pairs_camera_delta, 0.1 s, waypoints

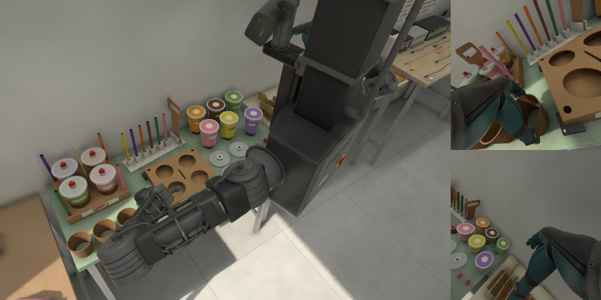R 292 -412 1309, -6 67 74, -75 -52 41, 96, tips 15 -12 123, 21 106 124, 4 106 125, -13 107 122. L -296 225 1248, -6 67 74, 75 52 -41, 74, tips 15 -2 125, 23 -90 126, 6 -91 125, -10 -40 66. Base. Camera 1151, 6 -67 -74

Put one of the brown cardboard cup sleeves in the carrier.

R: position x=+0 y=+0 z=+0 | L: position x=+0 y=+0 z=-1 rotation rx=+0.0 ry=+0.0 rz=+0.0 grip=-17 thumb thumb_x=+1 thumb_y=-14 thumb_z=+1 index index_x=+0 index_y=+3 index_z=+1 middle middle_x=+0 middle_y=+6 middle_z=+0 ring ring_x=+0 ring_y=+0 ring_z=-3 | base forward=+0 left=+0 turn_left=+0.0
